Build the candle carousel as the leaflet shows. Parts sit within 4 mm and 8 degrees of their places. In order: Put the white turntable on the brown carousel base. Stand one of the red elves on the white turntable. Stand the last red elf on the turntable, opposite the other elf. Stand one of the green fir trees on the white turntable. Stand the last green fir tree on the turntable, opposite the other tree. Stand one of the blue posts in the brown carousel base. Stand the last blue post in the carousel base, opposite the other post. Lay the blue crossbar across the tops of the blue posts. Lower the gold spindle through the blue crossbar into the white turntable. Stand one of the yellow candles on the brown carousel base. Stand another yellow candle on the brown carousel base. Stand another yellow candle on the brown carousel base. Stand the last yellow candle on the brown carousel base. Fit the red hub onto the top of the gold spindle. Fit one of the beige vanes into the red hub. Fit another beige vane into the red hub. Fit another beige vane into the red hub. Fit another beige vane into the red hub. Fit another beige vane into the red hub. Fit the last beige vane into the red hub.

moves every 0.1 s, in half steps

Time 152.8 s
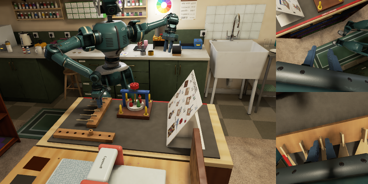C528 R429673530501600500484500401018e365579540 L548603598478595477429500570032e569559685

hold
R500500500
hold
R498500501500502500482
hold
R500500500
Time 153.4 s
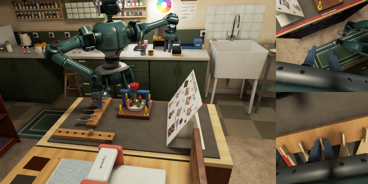C528 R429673530501600500483500401007e364579540 L548603598478595477429500570032e569559685

hold
hold
hold
R500488500
R500468500
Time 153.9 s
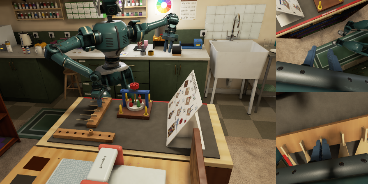C528 R429671530501600500483500401003e364579540 L548603598478595477429500570032e569559685

R504446499
R514428499
R532420498e512466496
R553418500e533460487
R572420498500500503500
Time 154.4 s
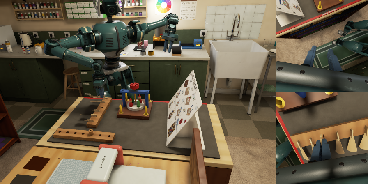C528 R437652530501600500483500401003e365572540 L548603598478595477429500570032e569559685

R584428498
R589434497
R592438498
R592440498501498502500
R592438498
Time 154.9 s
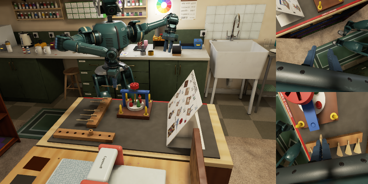C528 R460635529498600501484500401003e385564535 L548603598478595477429500570032e569559685

R590438499
R589440497
R582454498
R570474499
R547496499498500501500
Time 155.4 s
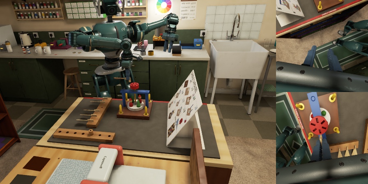C528 R481623529498600500484500401003e406560536 L549603598478595477429500570032e569559685

R523512500
R504518499e508500501
hold
hold
hold
R500502500502502499500
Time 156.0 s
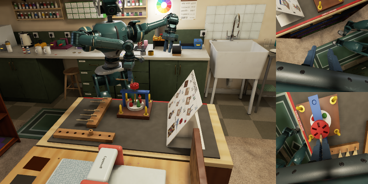C528 R482626529498600500484500401003e409560536 L548603598478595477429500570032e569559685

R500506500
R500510500
R499514498
R500520500
R500526500
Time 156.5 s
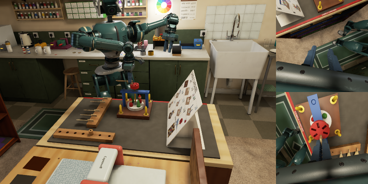C528 R482629529498600501483500401003e409562536 L548603598478595477429500570032e569559685

R500518500
hold
hold
R498500501500500500510
R500500500500500500509
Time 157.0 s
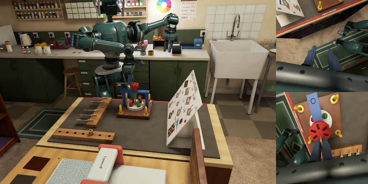C528 R482631529498600501483501401011e409563536 L548603598478595477429500570032e569559685

hold
R500500500
hold
R500488500
R496474501
R476456505
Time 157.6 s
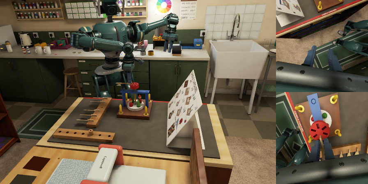C528 R481628529498600501483500401012e409562536 L549603598478595477429500570032e569559685

R453446514
R426460522
R407488526
R396510529500500500500
R396522529
